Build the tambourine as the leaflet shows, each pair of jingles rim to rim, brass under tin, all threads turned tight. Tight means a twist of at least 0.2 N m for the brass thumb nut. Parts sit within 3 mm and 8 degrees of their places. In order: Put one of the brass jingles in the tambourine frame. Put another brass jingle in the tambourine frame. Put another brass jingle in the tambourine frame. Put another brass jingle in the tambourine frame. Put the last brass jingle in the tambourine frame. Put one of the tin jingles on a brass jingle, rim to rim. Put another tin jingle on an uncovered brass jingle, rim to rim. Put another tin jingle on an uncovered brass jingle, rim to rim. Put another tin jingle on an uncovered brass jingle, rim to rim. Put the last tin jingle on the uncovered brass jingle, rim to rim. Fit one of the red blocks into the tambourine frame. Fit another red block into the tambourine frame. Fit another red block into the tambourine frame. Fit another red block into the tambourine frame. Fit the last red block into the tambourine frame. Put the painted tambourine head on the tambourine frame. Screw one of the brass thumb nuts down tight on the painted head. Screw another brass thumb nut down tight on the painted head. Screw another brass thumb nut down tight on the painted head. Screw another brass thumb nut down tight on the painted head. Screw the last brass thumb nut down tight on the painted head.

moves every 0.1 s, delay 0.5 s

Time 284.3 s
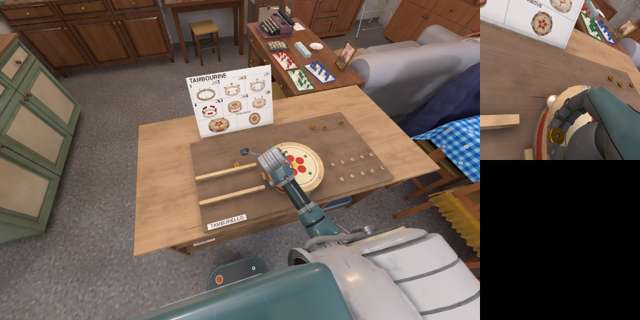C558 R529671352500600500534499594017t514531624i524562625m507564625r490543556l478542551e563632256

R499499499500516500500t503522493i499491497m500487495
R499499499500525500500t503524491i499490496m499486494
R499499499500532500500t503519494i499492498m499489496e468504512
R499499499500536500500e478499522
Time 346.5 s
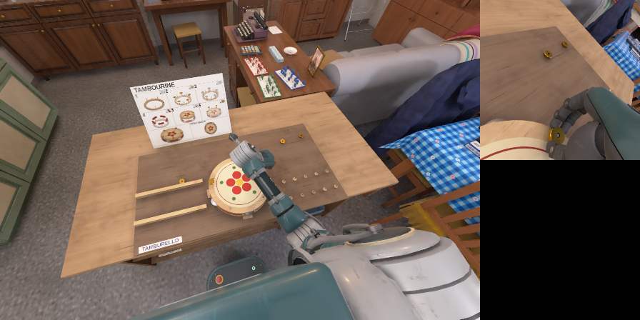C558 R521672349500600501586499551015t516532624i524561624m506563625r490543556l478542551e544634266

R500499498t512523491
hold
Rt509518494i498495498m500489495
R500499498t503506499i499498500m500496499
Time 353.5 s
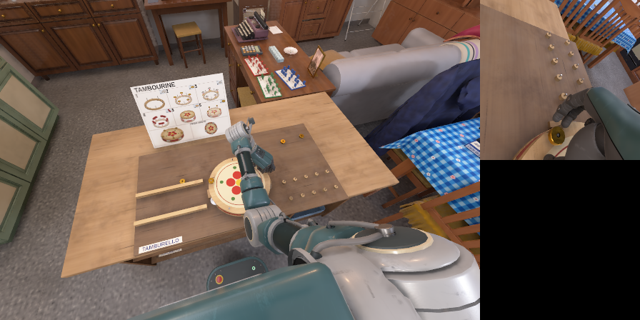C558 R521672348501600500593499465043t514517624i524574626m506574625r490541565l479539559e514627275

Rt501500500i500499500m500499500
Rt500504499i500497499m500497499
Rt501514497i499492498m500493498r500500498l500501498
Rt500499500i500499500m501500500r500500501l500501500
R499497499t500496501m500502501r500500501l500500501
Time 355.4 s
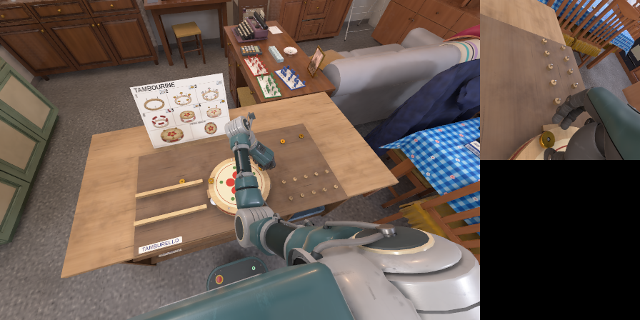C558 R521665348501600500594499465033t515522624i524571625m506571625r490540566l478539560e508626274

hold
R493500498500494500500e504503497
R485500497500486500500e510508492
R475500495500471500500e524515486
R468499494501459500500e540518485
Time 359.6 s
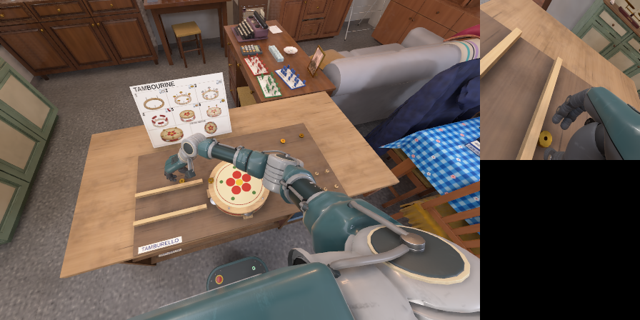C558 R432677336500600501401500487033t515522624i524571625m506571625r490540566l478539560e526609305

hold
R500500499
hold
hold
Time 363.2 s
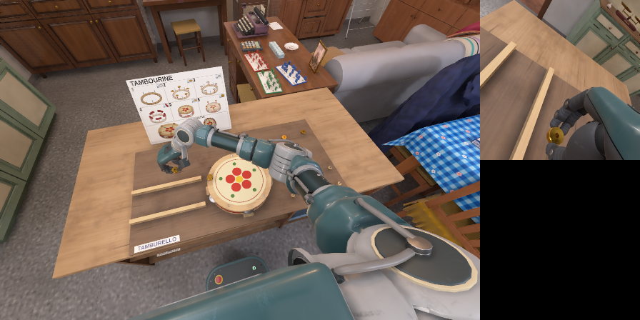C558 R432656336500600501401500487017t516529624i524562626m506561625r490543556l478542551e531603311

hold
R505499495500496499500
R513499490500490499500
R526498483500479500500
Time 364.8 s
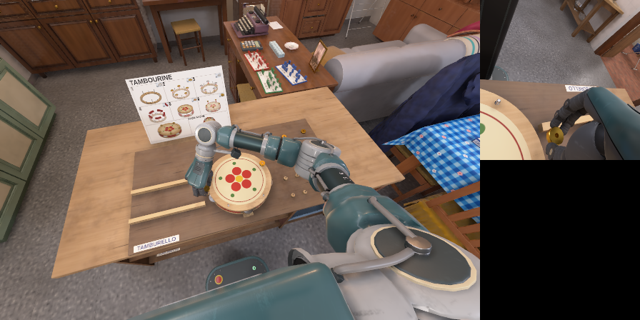C558 R469655314500600501465501406017t516530624i524562626m506561625r490543556l478542551e549601311

R504502496t501512497i499493498m499496498
R500500498t501509498i499495499m499498499
R499500498500500499500
hold
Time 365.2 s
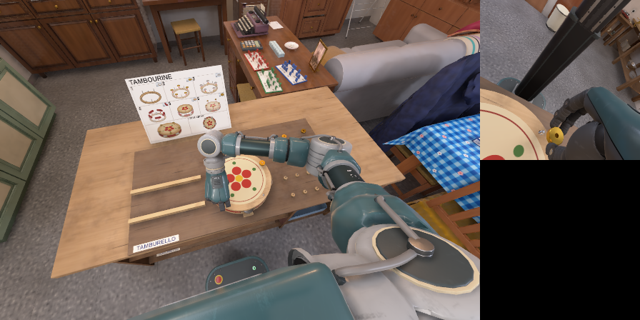C558 R485655304500600501517501401017t516529624i524562625m507561625r490543556l478542551e555598312

R499500499t500508498
R498502499
R497503499
R498504498
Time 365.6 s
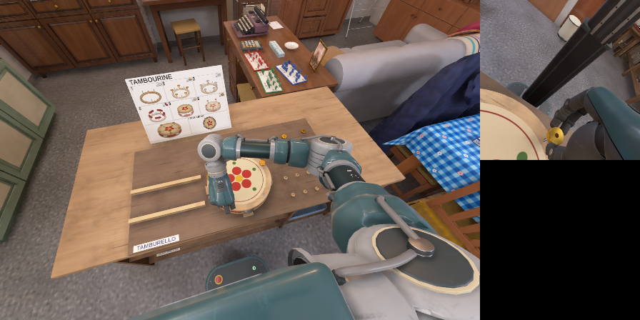C558 R487656303500600501524501403018t516529625i524563626m506562625r490543556l478542551e555598312

R499504499
R500505499
R499505499
R499505499
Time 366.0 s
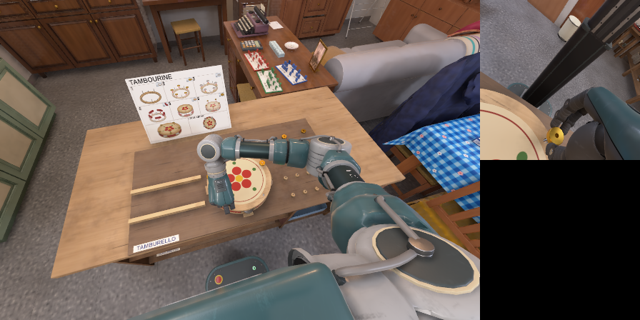C558 R487656303501600501524501403018t515529625i523563626m506562625r490543556l478542551e555598312

R499506499
R500506499
R500505498
hold
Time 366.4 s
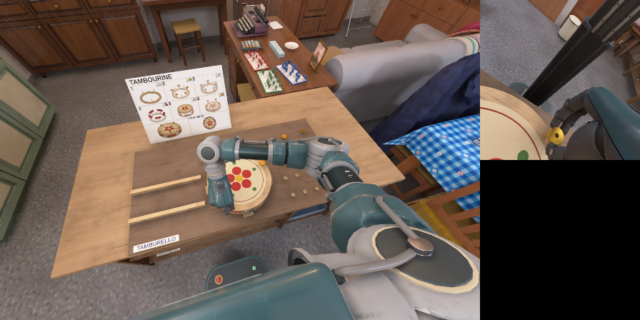C558 R486658303501600501524501403018t515529625i523563626m506562625r490543556l478542551e554599312

hold
Ri500495498
Rt500510497
Rt500509498
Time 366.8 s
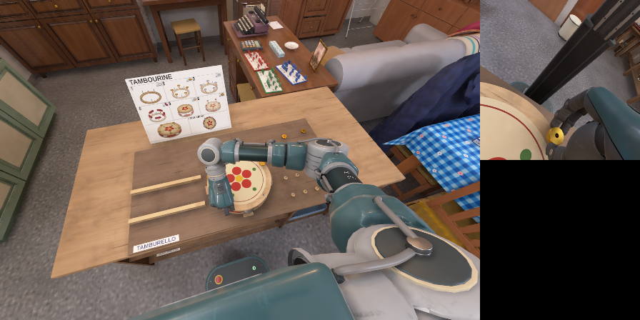C558 R486660303501600501524501403018t515529625i523563626m506562625r489543556l478542551e554600311

R499500499500504500500
R500499499500510500500t500511497
R500499499500521500500t500509498
R500499499500531500500
R500499499500544500500t502510498i499495499
R500499499501554500500
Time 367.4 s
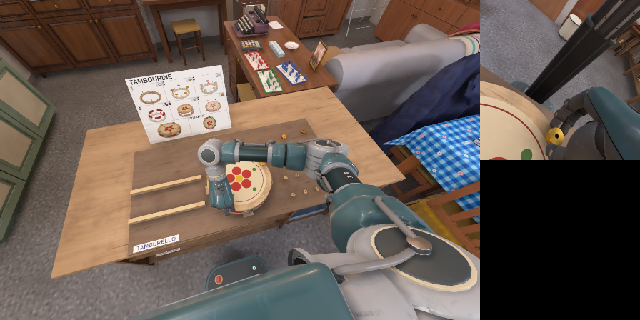C558 R486661302501600501524501403018t515528625i524562625m506561625r489543556l478542551e554600311

R500499499501560500500t503511497m500496498
R500499499501562500500e549498470
R500499499501561501500t503510497
R500499499501559501500m500495499
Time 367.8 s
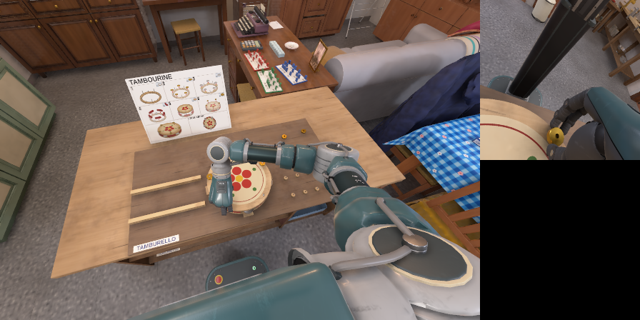C558 R487661303501600501492501400018t514529625i524562625m506562625r489543556l478542551e560601308

R500499499501557501500
R500499499501555500500t503511497i498493498m500494498
R500499499501555500500e509523458
R499499498501557500500m500495498
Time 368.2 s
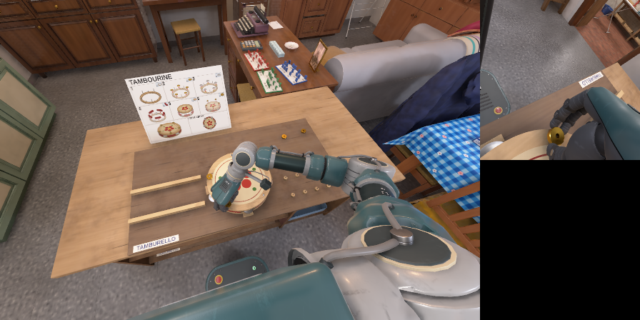C558 R487661303502600501422502438018t514529624i524562625m506563625r489543556l478542551e577602298

R499499498502561500500
R498499498502563499500
R498499498501563499500
R498499498501563499500
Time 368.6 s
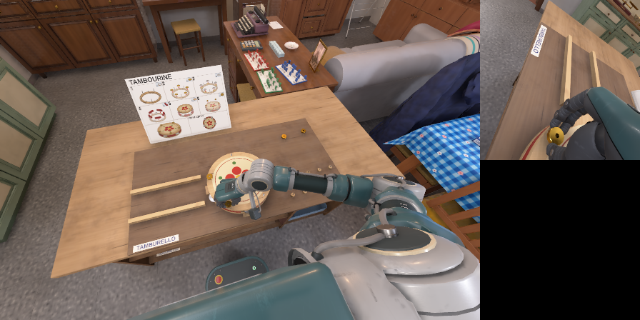C558 R487661303501600500402501520018t515529624i524562626m506562625r489543556l478542551e590606282

R498499499501563499500
R498499499501563499500e423528460
R498499499501559498500
R498500499501548498500
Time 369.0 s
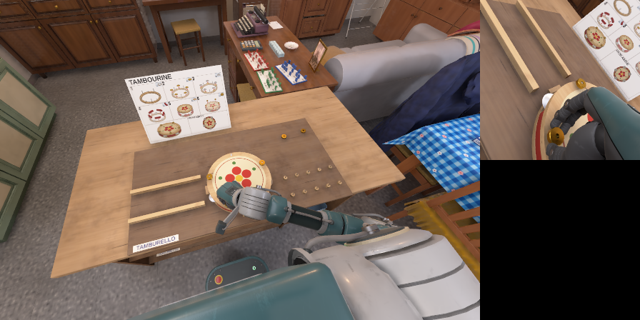C558 R487660303501600500440500580018t515529624i523562626m506562625r489543556l478542551e584619265

R499500499500535499500
R499500499500518499500
R499500499500507499500
hold
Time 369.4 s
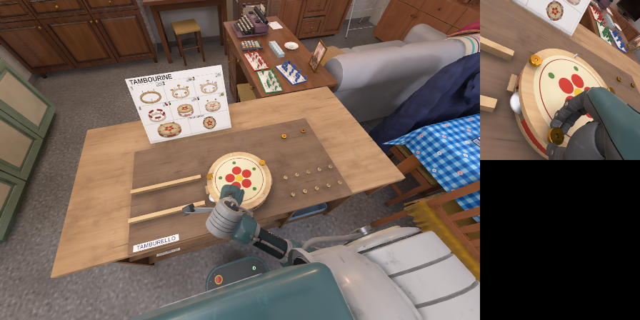C558 R487660303500600500521500598018t515529624i523562626m506562625r489543556l478542551e558634246

hold
R499501498500499500500t502507499i500496499m500497499
R499501498500497500500t501502500i500499500m500499500
R499501498500492500500t500499500i500501500m500501500e512499504
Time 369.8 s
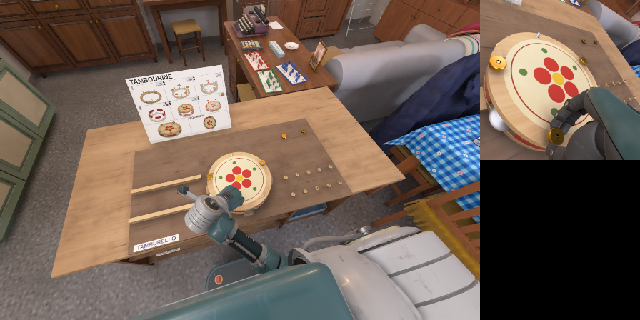C558 R487660303501600501558499582018t515529624i523562625m506562625r489543556l478542551e540637239

R499501498500486500500t500499500i499501500m500502500
R500501498500475500500t500498500i499502500m500502500
R500500498499463500500t500497500i500502500m500503500
R500499498500451500500t500496500i500505500m500505500r500499502l500499501e562487524
R500499499500443500500t500498500i500504499r500498506l500500503
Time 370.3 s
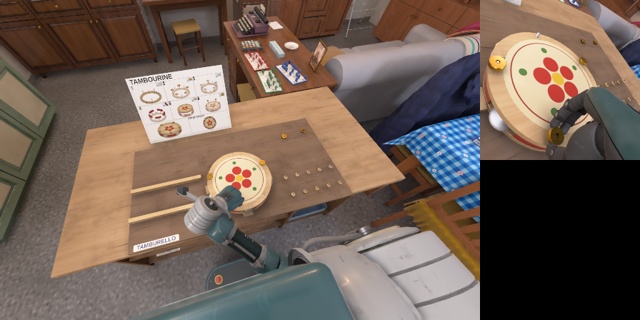C558 R487660303501600501557499582019t515529625i524563626m506562626r489543556l478542551e540637239

R500499500500439500500t500499500i500503499r500499504l500499504
R499499501499439500500i500501500r501497504l501497504e566460552
R498498501499439501500r500499504l501498504
R499498501499439501500i500499500r500499504l501499504
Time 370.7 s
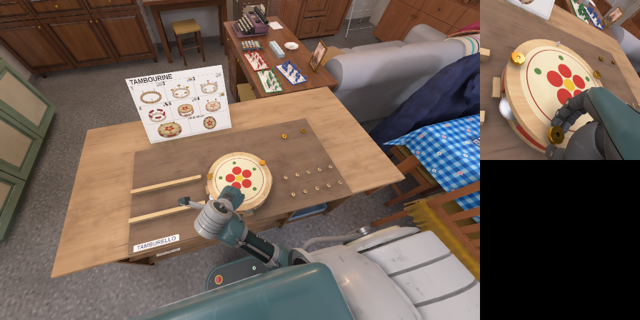C558 R487661303501600500528499596024t515527625i523566626m506565626r489543556l478542551e552636242

R499498500499441501500r500500502l500500502
R499498499499443501500r500500502l500500501
R499498499499445501500l500500501
R499499500499446501500
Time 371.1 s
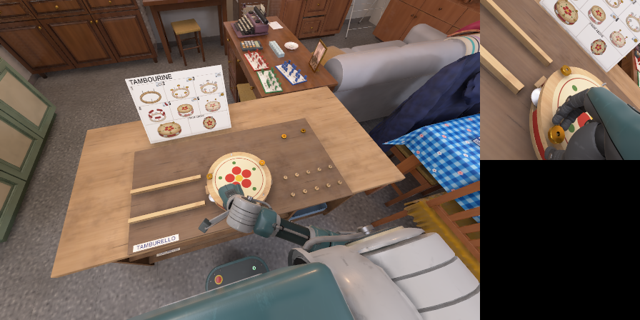C558 R487661303502600501442500581030t515524625i523570625m506569626r490540562l478539556e582621265

R499500500499445501500
R499500499498442500500
R499499499498439500500
R499499499499438500500
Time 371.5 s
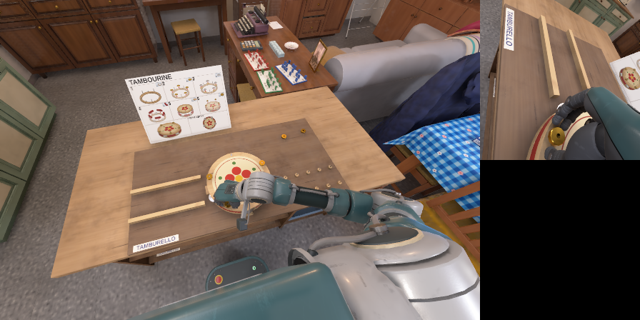C558 R486661302502600502403502523030t515524625i523569625m506569626r490540565l478539559e589607281

R499499499499437500500
R499500499499437500500
R499500500499444499500
R499500500500456499500
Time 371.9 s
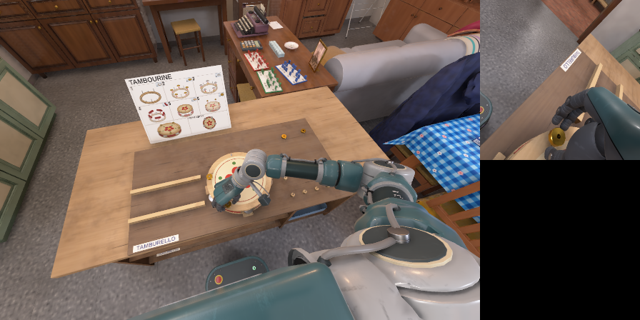C558 R487661302501600502413502450030t515524625i523569625m506569626r490540566l478539560e583599297

R499499499500471499500
R499499499500486499500
hold
hold
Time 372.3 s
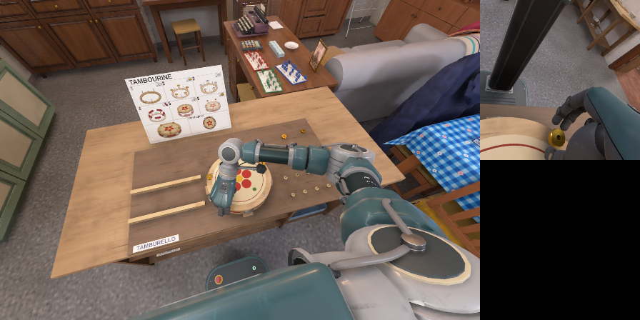C558 R487661302500600501480501402030t515524625i523569625m506569626r490540566l478539560e565599308

hold
R499500499t500506500i500495500m500494500
hold
R499501499500501500500t500505500i500495500m500494500
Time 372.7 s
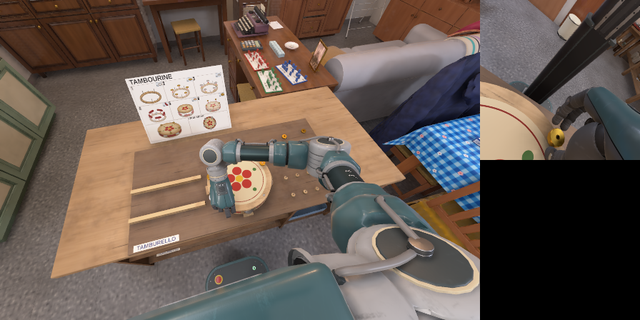C558 R487661302500600501524501403030t515524625i523569625m506569626r490540566l478539560e555599312

R499500499500502500500t500504499i500499500m500498499
R500500498500505500500t501512497i500496499m500496498r500500498l501501498
R500500498500510500500t502519493i499493497m500492496r500500497
R500500498500520500500t502521493i499492497m500491496r500500497l501500497
R500499499501532500500t503521493i499492497m500491496r500500497l501500497
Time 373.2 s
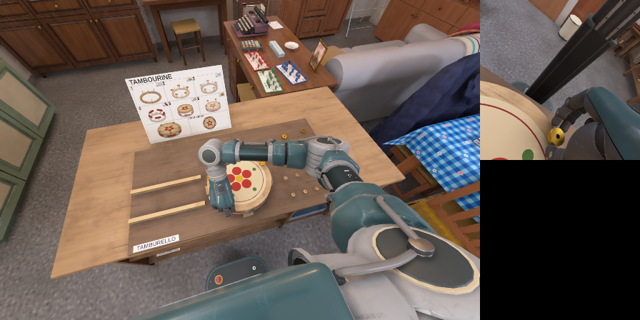C558 R487661302501600501524501403023t515527625i523566625m506565626r490540566l478539560e554599312

R500498498501546500500t503522492i499491497m500490496r500500497
R500498498501557500500r500500497l500500498
R500498498500562500500r500500497l500500498e551499472
R500498499500563501500l500500498
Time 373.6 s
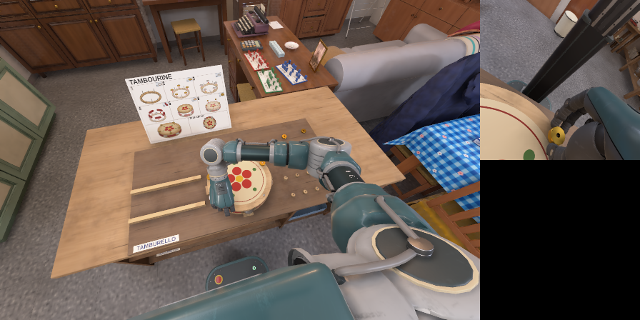C558 R487661302501600501517501402018t514530624i523563625m506563625r490540564l479540558e556599311

R499498499501561501500t504520493r500501497l500501498
R499498499501558500500t503519494m499491496l500501498
R499498499501555500500t503518494i498492498
R499499499501553501500t503517494r500501499l500501499
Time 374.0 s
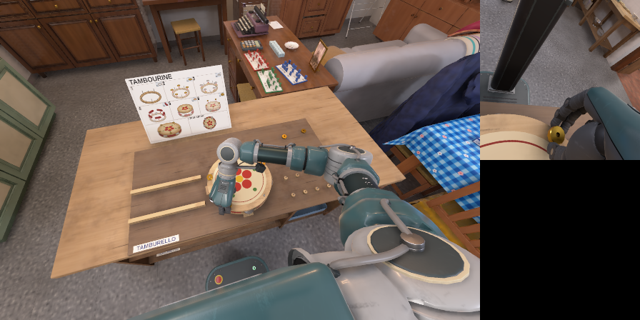C558 R487661302501600501452502412017t514531624i524563625m507562625r490540560l479540555e574600302

R499499499501554501500m499492497e511524458
R499499498501556500500r500501499l500501499
R498499498501560500500t502518494i499491497r499501499
R498498499502562500500r499501499
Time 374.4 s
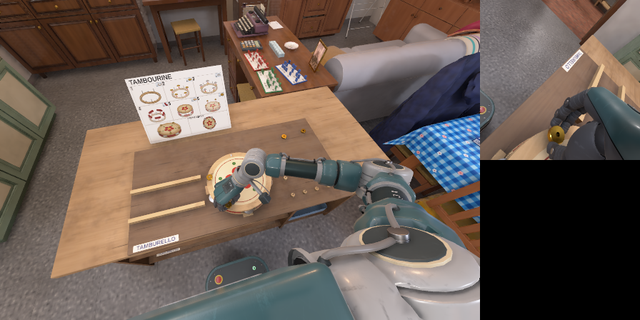C558 R487662303502600501403502475017t515531624i524563625m506562625r490541557l479541552e588601291

R497498499502563500500
R497498499502564499500
R497498500501564499500
R498498500501564499500e425530460
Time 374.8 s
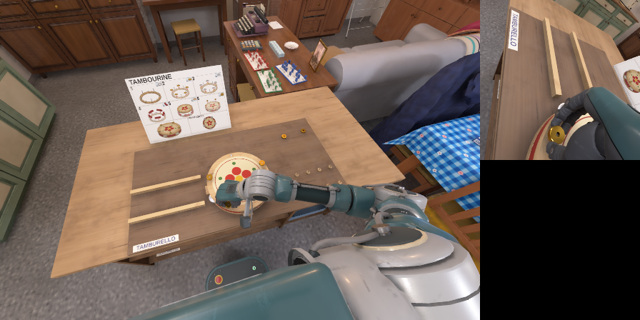C558 R487661303501600500407501538017t516531624i523564625m506562625r490542556l478542551e590608278

R498499500501560499500
R499499500501550499500
R499499500501536499500
R499499500501519499500
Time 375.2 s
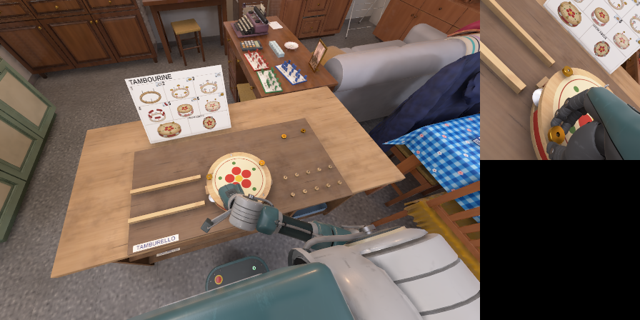C558 R487661303501600500467500594017t515531624i524563625m505562625r490542556l478542551e574627256

hold
R500500500500501500500
hold
R499499500t502516495i499492498m500493497r500501500
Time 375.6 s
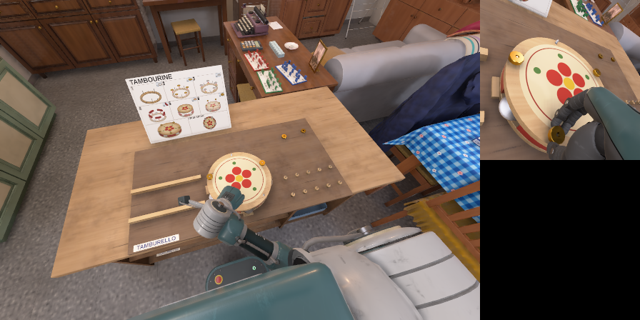C558 R487661303501600500544500590017t515531624i524563625m505562625r490542556l478542551e547636243

Rt501507498i499496499m500497499
R499499500500498500500t500499500i500501500m500501500r500499500
R499499499500494500500r500499500
R500500498500489500500t500499500i500502500m500502500e516499505
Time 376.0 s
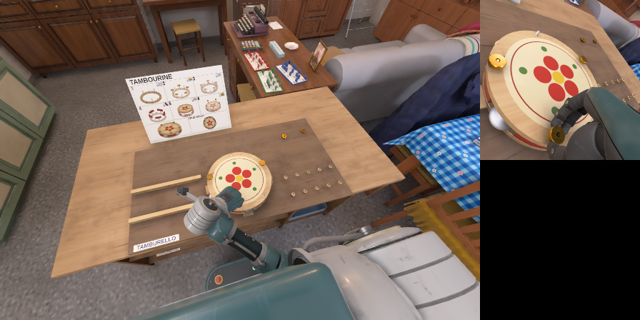C558 R487661303501600500558499581017t515531624i524563625m505562625r490542556l478542551e541637241

R500500498500479500500t500499500i500502500m500502500
R500499498500467500500t500497500i500503500m500504500
R500499499500454500500m500503500e558488521
R500500499500445500500t500497500m500503500r500500503l500499503
R500499500500440501500r500499503e573469541
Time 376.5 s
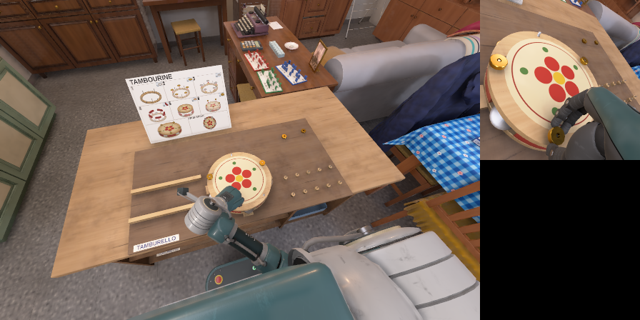C558 R487661303501600500556499583020t515529624i524564625m505563625r490542556l478542551e542637241

R499499499499438501500i500501500m501502500r500499507l501498506
R499498500499438501500r500499505l500500503
R498498500499439501500l500500503
R498498500499440501500r500500502
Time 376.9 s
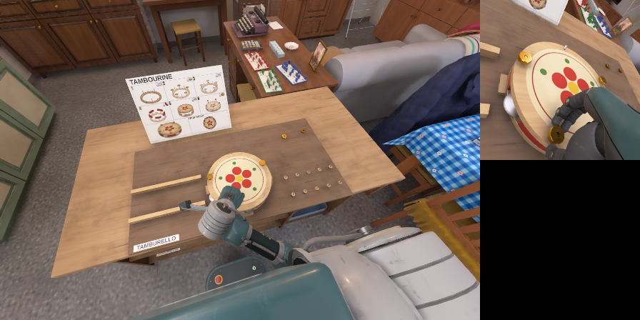C558 R487661303502600501508499600026t515526624i524568625m505567625r490542556l478542551e564632250

R498499499499442501500r500500502l500500502
R499499500499445501500r500500502l501500501
R500499499499446501500l501500501
R500499499499446501500r500500501
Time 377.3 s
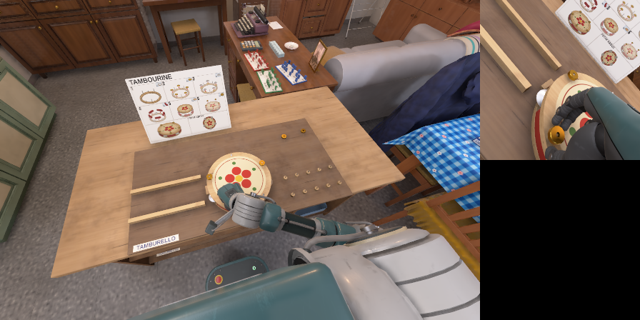C558 R487661303502600501438500579029t515525624i524569625m506569625r490541562l478540556e582621264

R499499499499444501500l500499501
R499500500498442500500
R499500500498440500500
R499500499499439500500
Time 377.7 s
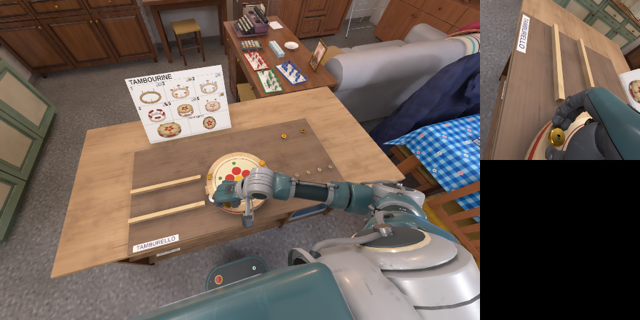C558 R486661302502600502401502511029t515525624i524569625m506569625r490541565l478540558e589604285

R499499499499438500500
R499500498499440499500
R499500499499450499500
R499500499500464499500
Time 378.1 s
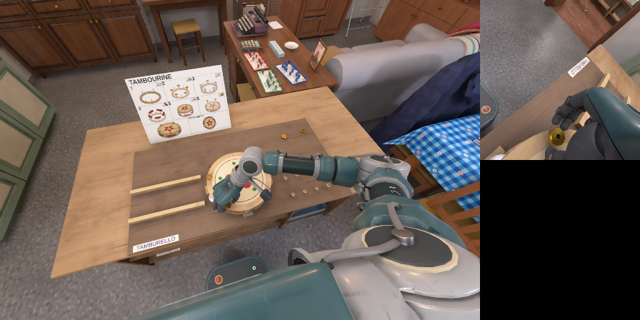C558 R487661302501600502420502439029t515525624i524569625m506569625r490541566l478539559e581598299

R500499499500481499500
R500499499500493499500
R500500499
hold
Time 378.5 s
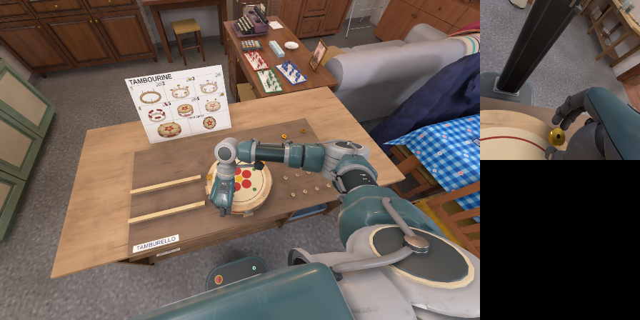C558 R487661302500600501500501400029t515525624i524569625m506569625r490541566l478539559e559598311

hold
hold
R498500499t500502500i500498500m500497500
Rt500504500i500496500m500496500
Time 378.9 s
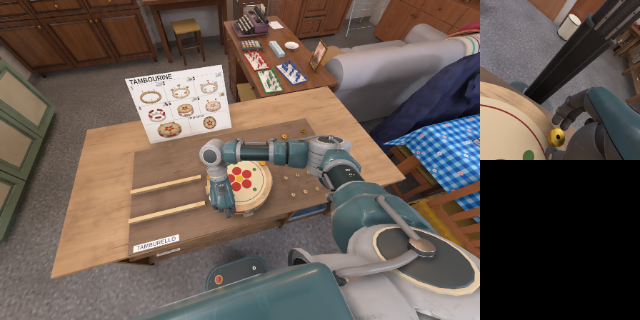C558 R487661302500600500524500403029t515525624i524569625m506569625r490541566l478539559e555598312

R498499499501501500500m500495500
R499499499501502500500t500504500i500496500m500495500
R500499499500505500500t500498500i500496500
R500500499500509500500t501503499i499500500m500499499l501500500
R500500499500520500500t502514496i499496498m500496497r500500498l501500498e517499495
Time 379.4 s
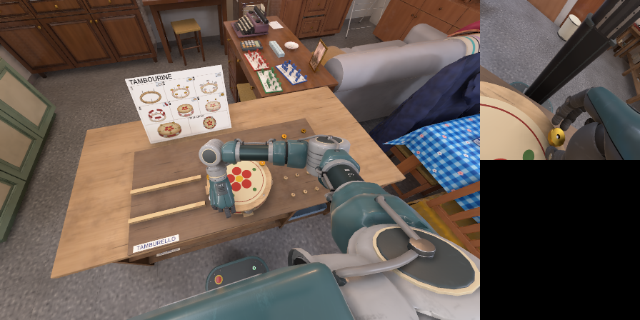C558 R487661302501600500524500403027t515526624i524568625m506568625r490541566l478539559e554598312

R500500499500532500500t502519495i499494498m499493497r500500497
R501499499500546500500t502522493i499491497m499491497r500500497l501500497
R501499498501556500500t503524491i499488496m499489495r500500497
R500499497501562500500t504526490i498487496m500488495r500500497l501500498
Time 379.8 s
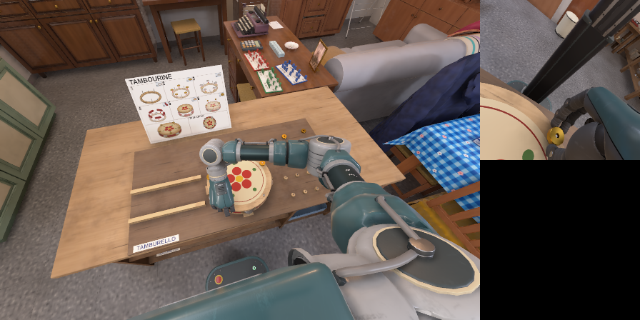C558 R487661302501600501517501401021t515527624i523564625m506563625r490541566l478539559e556598312

R500498497500563501500t505527489i498486495m500487494r500500497l500500498
R499498498500560501500t505529488i498485495m500486494r500500497l500500498
R499499498500557500500t505526490i498487496m500488495l500500498
R499499498501555500500t504524491i498488496r500501497l500501498
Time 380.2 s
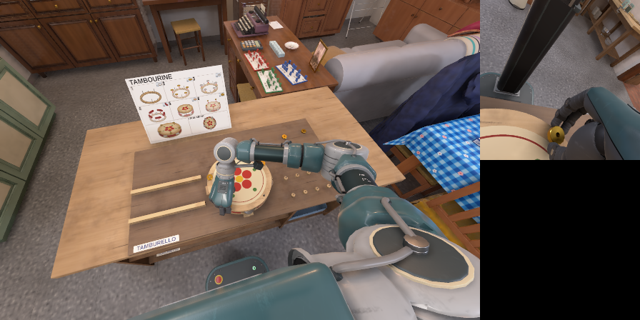C558 R487662302501600501471501404017t514531623i523563625m506562624r490540563l479539556e565599308

R500499498501554500500t504521492i498489496m499490496l500501498
R500499498501554501500t504518494i499491497m499492497
R499499498501556500500t504517495r500501499l500501499
R499499497501559500500t503515495i499492497m500493497
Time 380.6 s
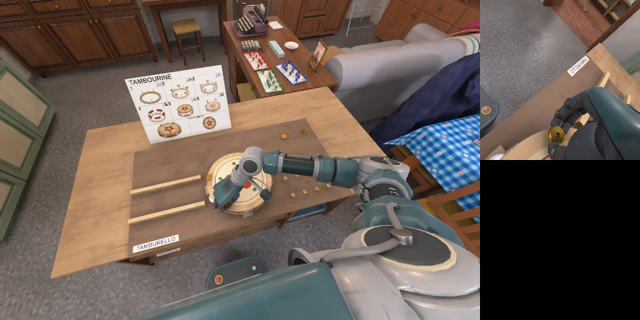C558 R487662303501600501410501457016t514531624i524563625m506562624r490540559l479540554e583599297

R498499497501561500500t503515496i499492498r499501499
R498499498501563500500t503516495r499501499
R497499498501563499500t503518494i498490497m499491497
R497499498501564499500i498491497
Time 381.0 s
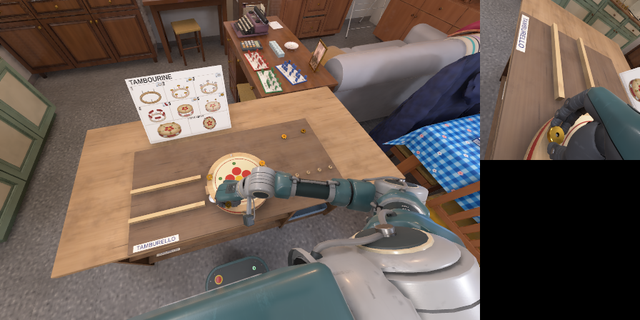C558 R487661303501600500408501538017t514531624i524563625m506562624r490541557l478541551e590607280

R497499499501564499500t504517494m499492497r500501500e425534459
R498500499501560499500t504517495
R498500499501549499500
R498500499500535499500
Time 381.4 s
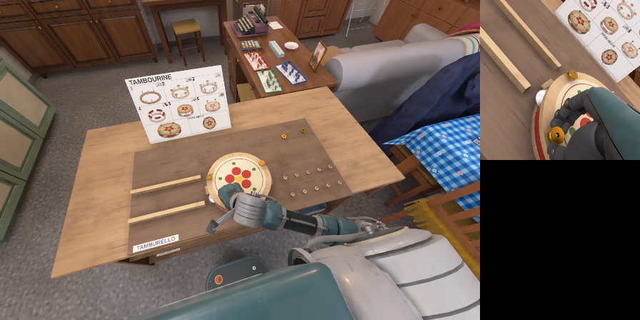C558 R487661303500600500457500590017t514531624i524563625m507562624r490542556l478541551e581622264

R499500499500519499500
hold
hold
hold
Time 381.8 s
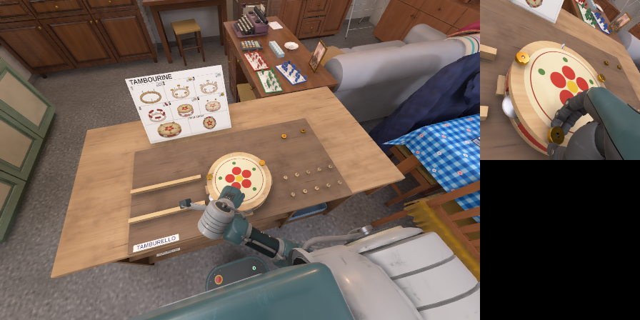C558 R487661303500600501544499590017t514531624i523563625m505562625r490543556l478541551e548636245

hold
R498500500
Rt502516495i499492498m500494498
hold
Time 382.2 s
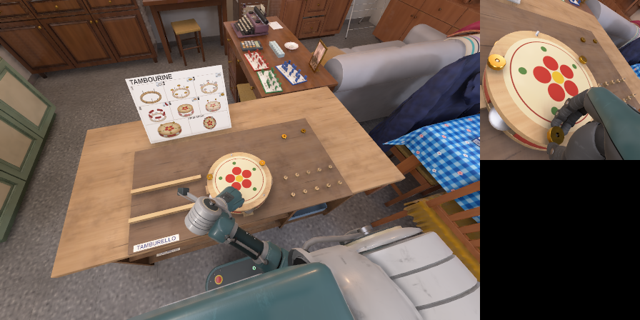C558 R487661302501600501558499581017t515531624i523563625m505561625r490543556l478541551e543637243

hold
R498500500500499500500t502510497i500494498m500496498e503500504
R498500500500497500500t500502500i500499500m500499500
R498500499500492500500t500499500i500501500m500501500
R498500499500486500500t500499500i500502500
R499500498500475500500t500498500i500502500m500502500
R500500498500463501500t500498500i500502500m500502500
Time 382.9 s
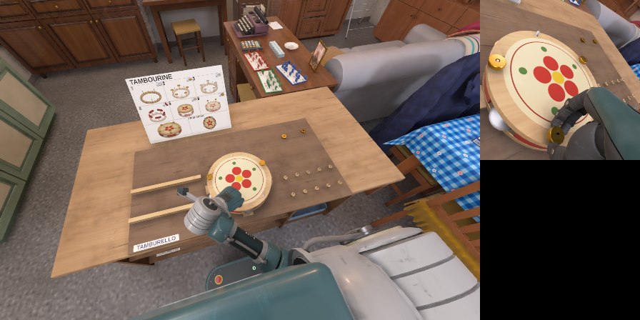C558 R487661303501600500558499581017t514531624i523563625m505562625r490543556l478541551e542637243

R500500499500451501500t500496500i500503500m500503500e562483524
R500499499500444500500m500503500
R500498500500440500500i500501500m500502499e569465544
R499498500499438500500t501499500m500502500r500500503l501498502
